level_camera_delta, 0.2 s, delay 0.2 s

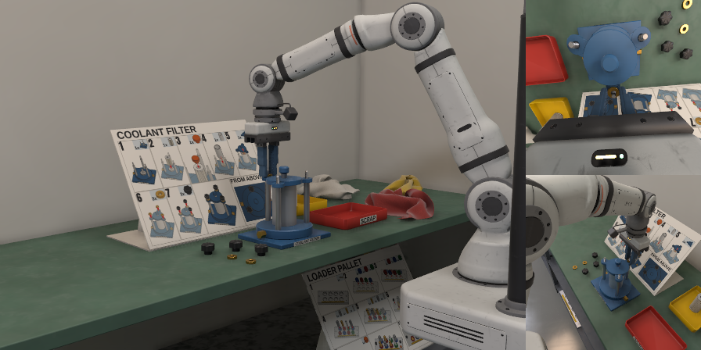R 10 245 1593, 0 100 0, -73 0 -68, 21. Camera 401, 0 16 99, 100 1 0

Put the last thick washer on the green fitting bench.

R499470500500500500494
